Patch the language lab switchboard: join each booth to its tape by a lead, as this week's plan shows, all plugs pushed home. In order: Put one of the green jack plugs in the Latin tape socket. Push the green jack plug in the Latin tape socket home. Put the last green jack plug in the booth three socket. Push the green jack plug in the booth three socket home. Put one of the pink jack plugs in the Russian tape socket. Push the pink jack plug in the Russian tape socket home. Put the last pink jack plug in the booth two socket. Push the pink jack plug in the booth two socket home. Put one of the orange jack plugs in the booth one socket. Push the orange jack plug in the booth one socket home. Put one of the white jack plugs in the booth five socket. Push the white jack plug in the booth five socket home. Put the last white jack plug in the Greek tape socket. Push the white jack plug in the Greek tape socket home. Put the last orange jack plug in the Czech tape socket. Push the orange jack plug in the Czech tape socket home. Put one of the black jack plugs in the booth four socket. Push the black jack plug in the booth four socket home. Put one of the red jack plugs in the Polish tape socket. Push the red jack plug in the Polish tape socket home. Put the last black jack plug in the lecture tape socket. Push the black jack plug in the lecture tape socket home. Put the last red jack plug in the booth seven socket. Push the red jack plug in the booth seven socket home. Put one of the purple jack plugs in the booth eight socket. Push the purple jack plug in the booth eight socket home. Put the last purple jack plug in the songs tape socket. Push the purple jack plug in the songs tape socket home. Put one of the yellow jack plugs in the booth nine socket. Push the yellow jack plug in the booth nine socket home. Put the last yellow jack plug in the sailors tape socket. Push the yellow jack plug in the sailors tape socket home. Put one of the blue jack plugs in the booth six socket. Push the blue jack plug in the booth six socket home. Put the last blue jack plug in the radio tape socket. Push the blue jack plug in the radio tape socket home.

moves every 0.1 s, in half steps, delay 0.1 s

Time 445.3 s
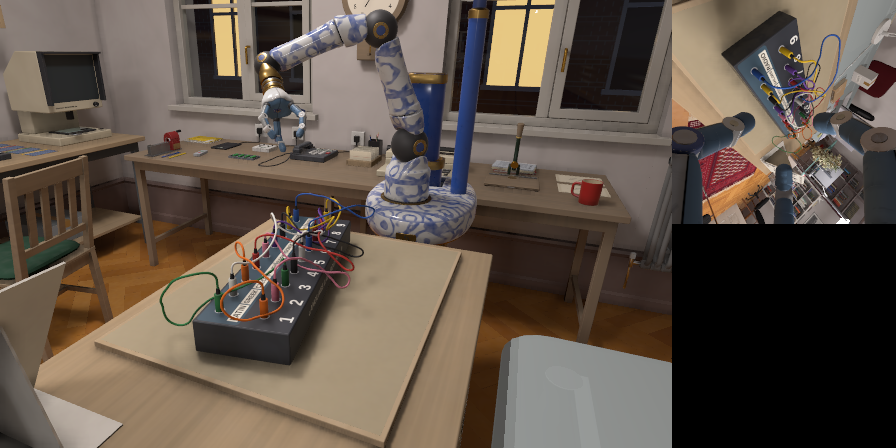C521 R471553538525568431524427436061t500461647i533519647m466519646e532486577

done
